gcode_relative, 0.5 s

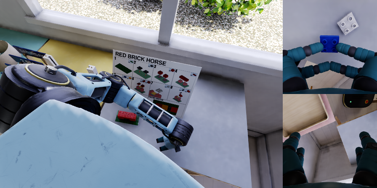R 259 -441 449, 0 0 -100, 0 100 0, 112, tips 19 -66 131, 19 66 131, -19 66 131, -19 -66 131. L 283 11 32, 1 0 -100, 79 -62 1, 20, tips 19 17 109, 19 -19 110, -19 -6 103, -19 6 103. Base. Head 40 60. Camera 103 40 727, 38 32 -87, 64 -77 0

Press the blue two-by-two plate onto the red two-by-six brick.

T1 G91 G1 X-0.1 Y0.5 Z0.2
T2 G91 G1 X-7.7 Y117.0 Z31.2 A0.0 B0.1 C32.2 S4.8
